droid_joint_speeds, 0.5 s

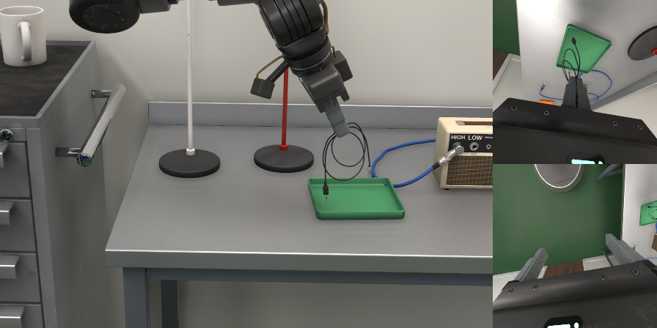R joints 121 -10 -103 88 -72 31 -170, 451 73 468, 0 0 -100, 0 100 0, 110. L joints 18 44 -8 90 -70 -60 90, 534 513 149, 40 24 -88, -24 96 15, 1. Torso joints 917. Camera 402 -658 579, -1 92 -39, 100 1 1

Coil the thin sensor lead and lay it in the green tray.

[0.00, 0.00, 0.00, 0.00, 0.00, 0.00, 0.00, 0.00, 0.07, -0.02, -0.23, -0.37, 0.62, 0.18, -0.50, 1.00, 0.000]
